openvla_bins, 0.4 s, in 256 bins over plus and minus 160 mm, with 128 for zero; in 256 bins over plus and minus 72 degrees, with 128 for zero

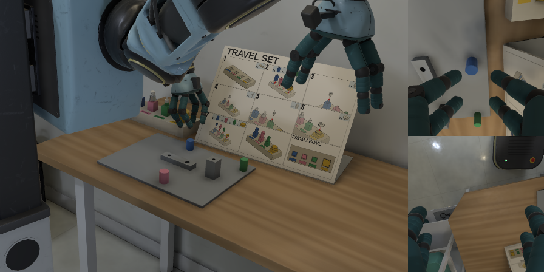R 188 -69 706, -6 91 41, -68 -33 65, 112, tips 19 -66 131, 19 66 131, -19 66 131, -19 -66 131. L -36 -42 1319, 13 96 24, 67 -26 70, 33, tips 18 25 131, 19 -24 131, -19 -24 131, -19 25 131. Base. Camera 1350, 6 -91 -41

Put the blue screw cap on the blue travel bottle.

128 128 128 128 128 128 255 128 128 128 128 128 128 128 128 128 128 128 128 133 133 121 128 123 124 74 128 128 128 128 128 128 128 128 128 128 128 128 128 128 128
